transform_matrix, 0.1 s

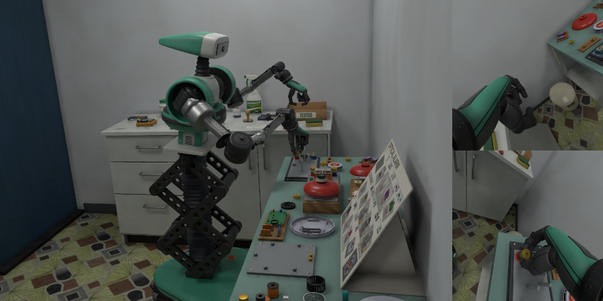R 442 56 47, 0 1 -100, 43 90 1, 20, tips 15 31 124, 24 65 125, 6 67 125, -9 40 61, -21 40 56. L 431 363 192, 0 0 -100, -100 9 0, 12, tips 18 -28 106, 18 -66 108, 6 -43 74, -10 -40 66, -22 -39 59. Base. Camera 647 -1959 648, -25 93 -28, 97 24 -7
right matrix: -0.905 0.426 0.000 0.442 0.426 0.905 0.006 0.056 0.002 0.006 -1.000 0.047; gripper: 0.020; thumb: 0.015 0.031 0.124; index: 0.024 0.065 0.125; middle: 0.006 0.067 0.125; ring: -0.009 0.040 0.061; little: -0.021 0.040 0.056
left matrix: -0.092 -0.996 0.002 0.431 -0.996 0.092 0.002 0.363 -0.002 -0.002 -1.000 0.192; gripper: 0.012; thumb: 0.018 -0.028 0.106; index: 0.018 -0.066 0.108; middle: 0.006 -0.043 0.074; ring: -0.010 -0.040 0.066; little: -0.022 -0.039 0.059
base: 0.000 0.000 0.000

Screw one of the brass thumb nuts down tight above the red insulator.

right matrix: -0.999 -0.044 -0.006 0.443 -0.044 0.999 -0.003 0.056 0.006 -0.003 -1.000 0.047; gripper: 0.024; thumb: 0.015 0.030 0.124; index: 0.024 0.068 0.125; middle: 0.006 0.071 0.125; ring: -0.009 0.040 0.062
left matrix: -0.092 -0.996 0.002 0.432 -0.996 0.092 0.002 0.363 -0.003 -0.001 -1.000 0.192; index: 0.017 -0.066 0.107; little: -0.021 -0.039 0.059
